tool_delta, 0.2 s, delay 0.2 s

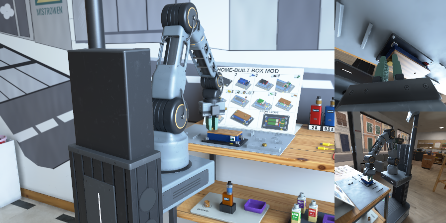R 169 372 1386, 0 100 0, 97 0 23, 14. Base. Camera 1281, -1 21 98, 100 3 0

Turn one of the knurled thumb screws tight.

R500500499500500559494 B500500500
